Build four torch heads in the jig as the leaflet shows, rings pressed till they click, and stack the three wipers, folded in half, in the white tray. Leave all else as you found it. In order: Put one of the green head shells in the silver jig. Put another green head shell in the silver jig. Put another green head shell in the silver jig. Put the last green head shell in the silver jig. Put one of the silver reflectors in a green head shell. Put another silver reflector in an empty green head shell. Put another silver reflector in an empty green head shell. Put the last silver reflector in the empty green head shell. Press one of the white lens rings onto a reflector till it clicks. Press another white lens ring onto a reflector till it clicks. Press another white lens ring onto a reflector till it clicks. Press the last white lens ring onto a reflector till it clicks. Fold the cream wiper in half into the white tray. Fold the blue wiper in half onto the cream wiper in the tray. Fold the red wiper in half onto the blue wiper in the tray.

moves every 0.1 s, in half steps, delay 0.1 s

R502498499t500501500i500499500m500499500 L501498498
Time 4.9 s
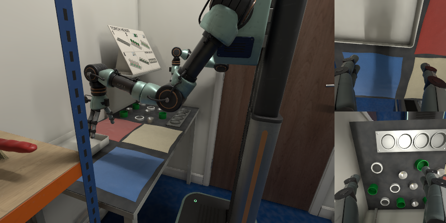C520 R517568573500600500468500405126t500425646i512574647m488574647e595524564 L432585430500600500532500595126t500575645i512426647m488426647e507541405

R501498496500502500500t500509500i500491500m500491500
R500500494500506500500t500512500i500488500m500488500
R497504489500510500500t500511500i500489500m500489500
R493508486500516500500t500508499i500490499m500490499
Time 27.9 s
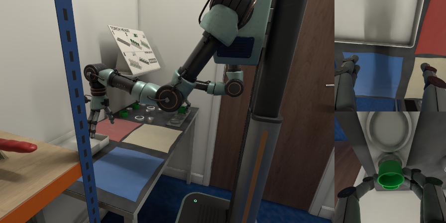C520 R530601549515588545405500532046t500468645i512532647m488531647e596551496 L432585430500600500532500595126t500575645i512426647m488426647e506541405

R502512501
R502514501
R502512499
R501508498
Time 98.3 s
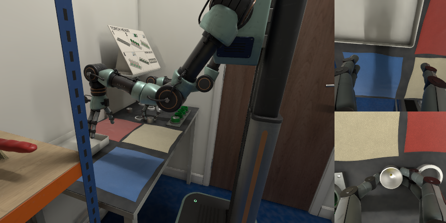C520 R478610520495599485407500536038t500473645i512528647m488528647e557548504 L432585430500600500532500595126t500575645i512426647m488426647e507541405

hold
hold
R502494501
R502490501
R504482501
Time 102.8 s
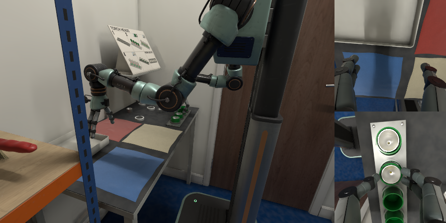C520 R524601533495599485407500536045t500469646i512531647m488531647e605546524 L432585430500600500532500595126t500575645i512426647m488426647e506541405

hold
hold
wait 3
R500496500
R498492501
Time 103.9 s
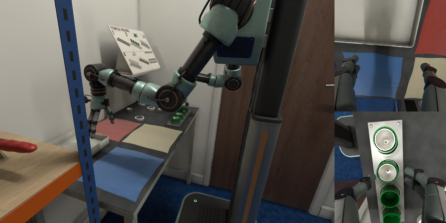C520 R522599535495599487407500536060t500461645i512538647m488538647e603546526 L432585430500600500532500595126t500575645i512426647m488426647e506541405

R453492545507500498500
R447496552507500498500
R446500556509500496500
R445500558509500496500
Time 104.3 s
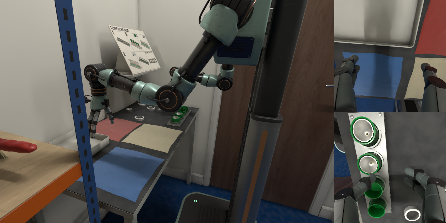C520 R512597545497600491407500536060t500461645i512538647m488538647e591548529 L432585430500600500532500595126t500575645i512426647m488426647e506541405

R446502556509500498500
R447504552509500498500
R455508546507500498500
R463512538506500500500
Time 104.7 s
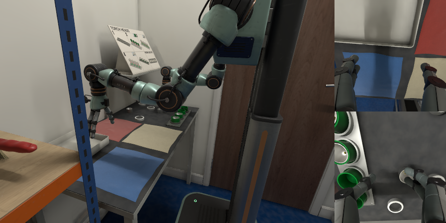C520 R500598557500600497407501536060t500461645i512538647m488538647e575547532 L432585430500600500532500595126t500575645i512426647m488426647e506541405

R472514528
R481514518
R489510510
R497506505
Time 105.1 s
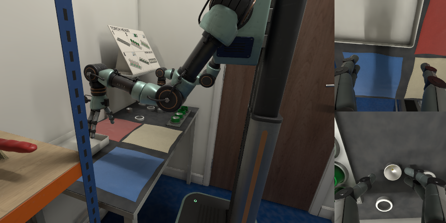C520 R493602564500600500407500536060t500461645i512538647m488538647e567545534 L432585430500600500532500595126t500575645i512426647m488426647e507541405

hold
R500498500
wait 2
R501500498
R502502499
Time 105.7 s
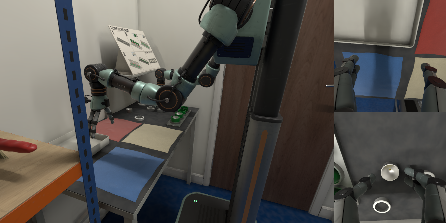C520 R492603565500600500407500536060t500461645i512538647m488538647e566544534 L432585430500600500532500595126t500575645i512426647m488426647e507541405

R502506499
R502512499
R501516498
R501518498
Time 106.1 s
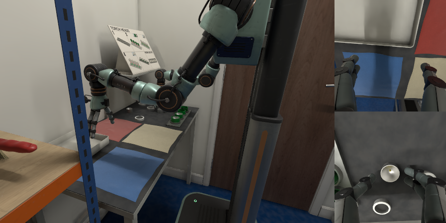C520 R492605565500600500407500536060t500461645i512538647m488538647e566544533 L432585430500600500532500595126t500575645i512426647m488426647e507541405

R501516498
R502512501
R502508501
hold
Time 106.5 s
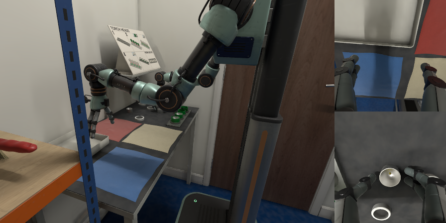C520 R492609565500600500407500536060t500461645i512538647m488538647e565545533 L432585430500600500532500595126t500575645i512426647m488426647e507541405

R502500499
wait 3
Rt500505500i500495500m500495500
hold
Rt500505500i500495500m500495500
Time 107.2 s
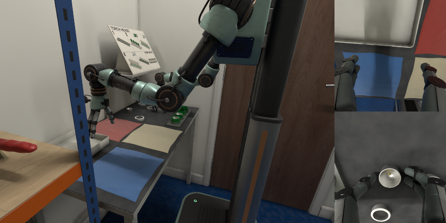C520 R492609565500600500407500536059t500461646i512537647m488538647e565545533 L432585430500600500532500595126t500575645i512426647m488426647e507541405

Rt500505500i500495500m500494500
Rt500505500i500495500m500494500
Rt500505500i500495500m500494500
Rt500505500i500495500m500494500
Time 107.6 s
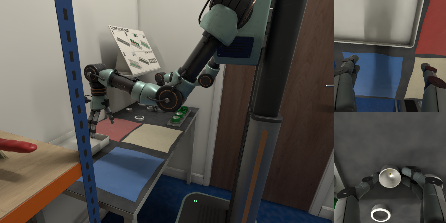C520 R492609565500600500407500536046t500468646i512531647m488531647e565545533 L432585430500600500532500595126t500575645i512426647m488426647e507541405

Rt500505500i500494500m500494500
Rt500501500i500494500m500499500
Ri500498500m500499499
Rt500504499i500498499m500495499
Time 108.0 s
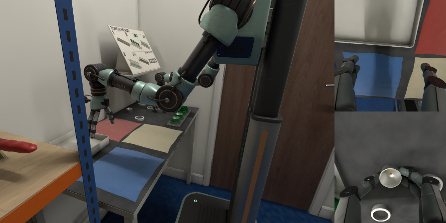C520 R492609565500600500407500536039t500471646i512526647m488527648e565545533 L432585430500600500532500595126t500575645i512426647m488426647e507541405

Rt500509498i500496498m500493498
Rt500507498i500497499m500495499
hold
Rm500495499
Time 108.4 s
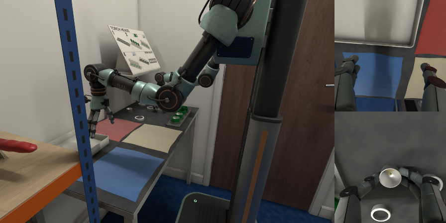C520 R492609565500600500407500536038t500471646i512526646m488527647e565545533 L432585430500600500532500595126t500575645i512426647m488426647e507541405

R501496498
R501492498i500496499
R502484499m500494499
R507478498t500506499
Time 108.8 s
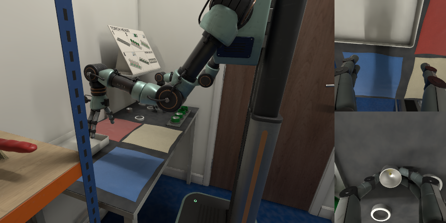C520 R492609565500600500407500536038t500471645i512526647m488527647e565545533 L432585430500600500532500595126t500575645i512426647m488426647e507541405

R516470494
R530466487
R544464481
R558464476t500507498
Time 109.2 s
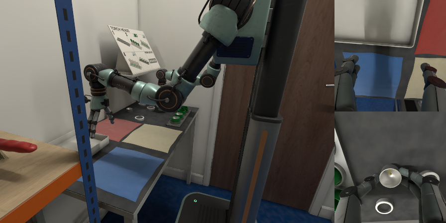C520 R495603563500600500407500536038t500471646i512526647m488527647e570545533 L432585430500600500532500595126t500575645i512426647m488426647e507541405

R569468473i500495499m500493498
R574472470
R577478469
R577486469
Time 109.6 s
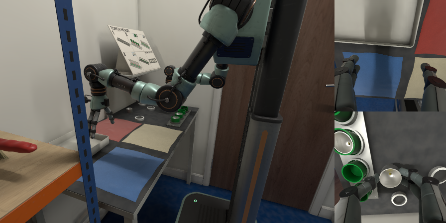C520 R509596558499600501407499536038t500471645i512526647m488527647e586546535 L432585430500600500532500595126t500575645i512426647m488426647e506541405

R569496473
R563502475
R551504481
R537504485
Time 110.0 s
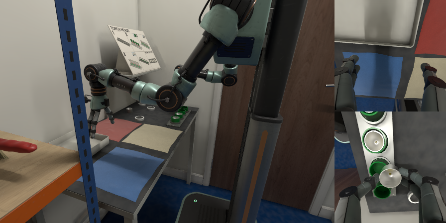C520 R524595552499600500407499536038t500471645i512526647m488527647e603542538 L432585430500600500532500595126t500575645i512426647m488426647e506541405

R522504489
R512502495
hold
R502498499
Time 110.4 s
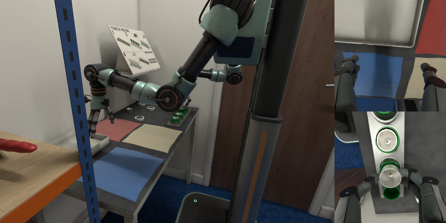C520 R530596550500600500407500536038t500471645i512526647m488527647e609539539 L432585430500600500532500595126t500575645i512426647m488426647e506541405

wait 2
R502500499
hold
R502504499
R502506499
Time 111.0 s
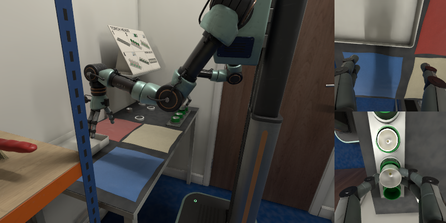C520 R530596550500600500407500536038t500471645i512526647m488527647e609539539 L432585430500600500532500595126t500575645i512426647m488426647e506541405

R502508499
R502510499
R502510499
R501508498
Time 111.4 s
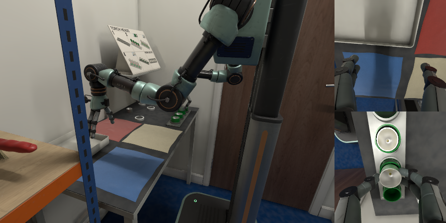C520 R530599550500600500407500536038t500471645i512526647m488527647e609540538 L432585430500600500532500595126t500575645i512426647m488426647e506541405

R501508498
R502506499
R502504499
hold
